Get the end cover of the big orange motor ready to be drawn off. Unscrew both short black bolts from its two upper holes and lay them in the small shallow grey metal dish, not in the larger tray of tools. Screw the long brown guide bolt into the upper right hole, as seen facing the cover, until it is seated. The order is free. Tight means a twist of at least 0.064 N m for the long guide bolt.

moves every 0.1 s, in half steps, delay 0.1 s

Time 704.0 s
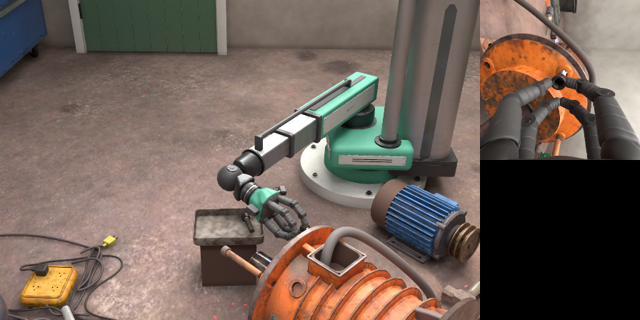C531 R531724537572519433522402496015t518483646i518514644m482504645r482495645e503713599

R507496493446470540500i502471485
R506496497451482534500i502470485
R506496499453492531500i502469484
R506496501453500533500i502469484
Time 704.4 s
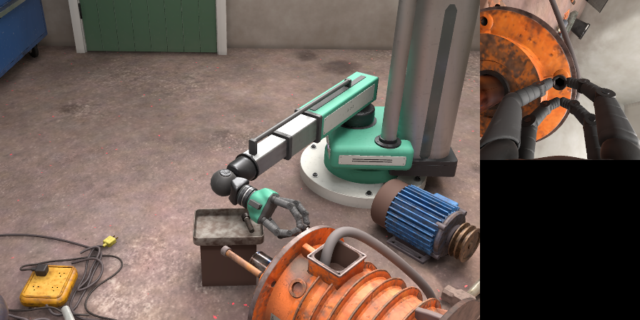C531 R532723537579516440546421540015t518484645i518515645m482504645r482495645e499713593

R506496503453504533500t500519491i502468483
R507496505454504535500i502468483
R507496505456504535500i502468483
R509498505456504537500i501468483
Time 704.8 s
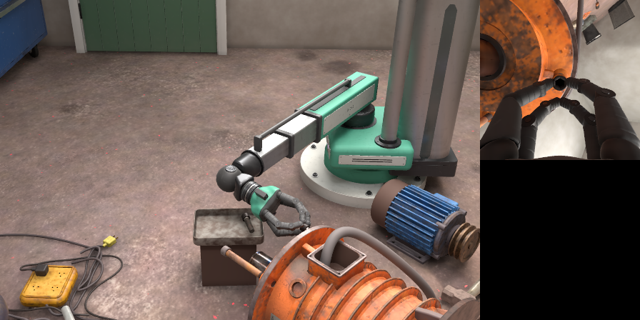C531 R533722538574514434564454561015t518485645i518516645m482504645r482495645e503713598

R508498503460502537500i501468483
R506500501476502523500i501468483
Ri501468483
R502500498498500500500i501468483
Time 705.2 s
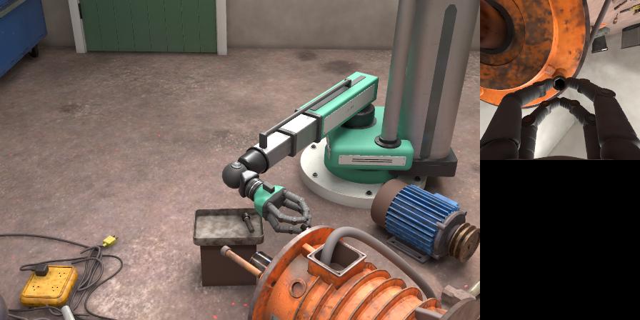C531 R534721539569514429572483567015t518484645i518516645m482504645r482495645e507713602

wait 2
R500500498
hold
R498502500
hold
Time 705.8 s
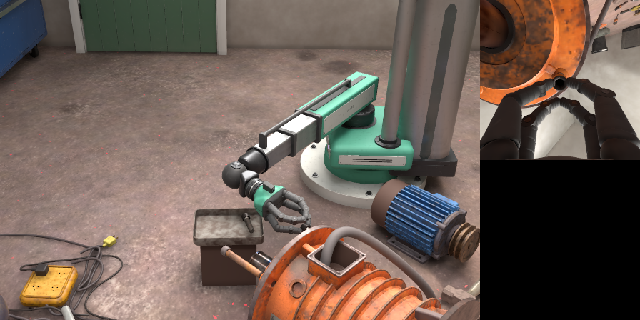C531 R534721539570513429572484568015t518484645i518516645m482504645r482495645e507713602

R498502500
hold
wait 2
R502500498
R504500496t500515494i500475488m500477486r500524486
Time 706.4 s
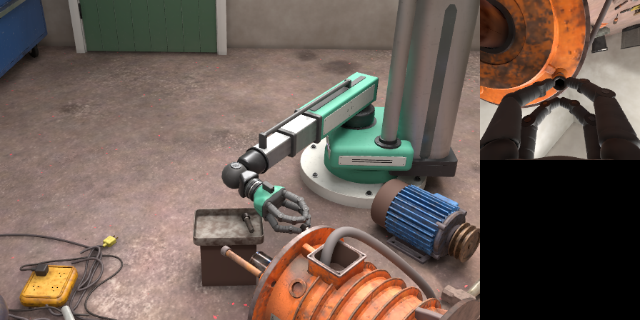C531 R534721539570513429572484568015t518484645i518516645m482504645r482495645e507713602

Rt500505498i500491497m500491496r500509496
Rt500499500i500501500m500501500r500499500
R502500496t500498500i500502500m500502500r500498500
Rt500497500i500503500m500503500r500497500
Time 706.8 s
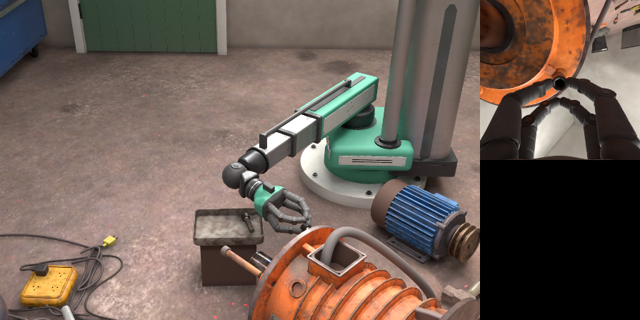C531 R534721539570513429572484568017t518483645i518517646m482506646r482494646e507713602

Rt500496500i500503500m500504500r500496500
Rt500494501i500505500m500513500r500487500
Rt501496502i500505501m500513501
Rt501499502i500501501m500511501r500490501
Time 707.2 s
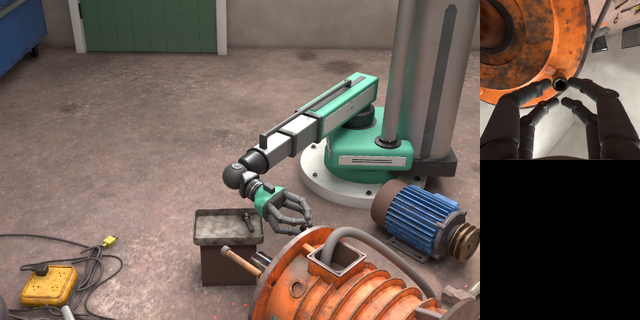C531 R534721539570513429572483568026t518479645i518521646m482511646r482489646e507713602

Rt501501501r500495501
Ri500499500m500503500r500497501
hold
hold
hold
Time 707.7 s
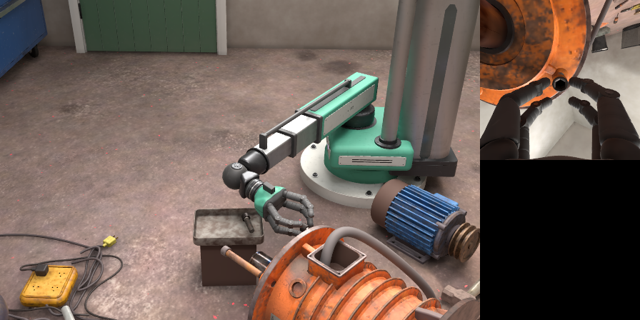C531 R534721539570513429572483568028t519478647i518522646m482522646r482478647e507713602

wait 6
R495502494531498472500
R491504489564498445500
R490506485576496439500
R492508487578496441500
